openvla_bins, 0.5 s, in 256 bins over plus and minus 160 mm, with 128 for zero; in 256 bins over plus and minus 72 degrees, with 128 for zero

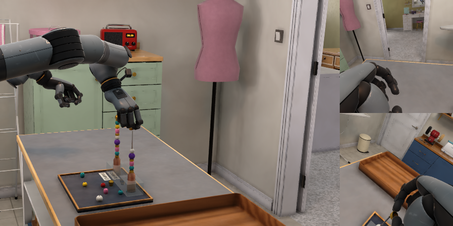R -124 52 1549, 9 94 33, 57 22 -79, 1, tips 17 32 107, 25 56 109, 6 44 69, -13 41 61. L -369 -24 1856, 39 92 -6, -56 18 -81, 10, tips 17 -28 107, 26 -64 109, 6 -44 75, -13 -40 66. Base. Camera 640, 4 -97 -23

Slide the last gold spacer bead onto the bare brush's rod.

130 131 131 124 126 133 0 128 128 128 128 128 128 128 128 128 128 128 128 128 128 128 128 128 128 26 128 128 128 128 128 128 128 128 128 128 128 128 128 128 128
